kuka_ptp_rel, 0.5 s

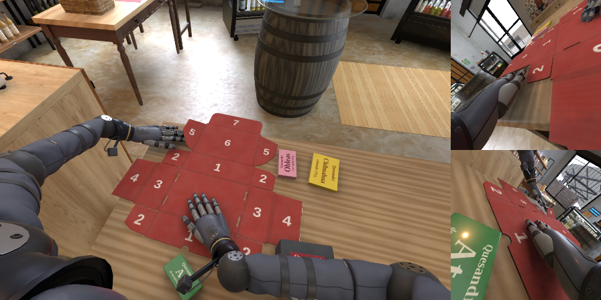R joints 42 9 -104 106 -11 -64 73, 316 159 756, 18 19 -97, 68 69 26, 34, tips 55 104 75, 26 147 92, 4 158 96, -18 148 93, -40 123 85. L joints 39 56 -57 48 140 -59 -101, 548 428 763, 18 -25 -95, -54 78 -31, 29, tips 56 -104 74, 27 -143 97, 4 -153 102, -17 -142 102, -40 -123 85. Torso joints 702. Base. Head 20 50. Camera 121 25 1409, 61 22 -76, 34 -94 0

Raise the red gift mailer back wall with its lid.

R: GRIP(17.9)
R: SET_index({index_x 0.8, index_y -4.1, index_z 4.2})
R: SET_middle({middle_x 0.5, middle_y -4.3, middle_z 4.1})
R: SET_ring({ring_x 0.6, ring_y -3.5, ring_z 3.9})
L: PTP_REL {A1 -1.18, A2 0.14, A3 -0.25, A4 8.10, A5 -2.58, A6 4.35, A7 3.34}
L: GRIP(29.5)
L: SET_little({little_x -0.8, little_y -0.5, little_z -0.4})
